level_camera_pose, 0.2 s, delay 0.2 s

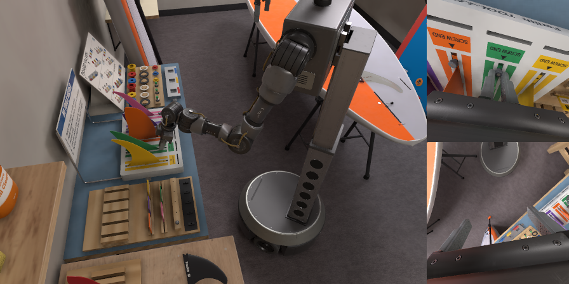R 201 597 1317, 0 100 0, -46 0 -89, 110. L -255 1061 975, -35 94 -6, 18 0 -98, 13. Base. Camera 1105, -1 73 68, 100 1 0
R550649579500600500454500411110 L436765494465594494518500402013 B500500500

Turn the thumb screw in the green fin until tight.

L436765494465594500499500400009
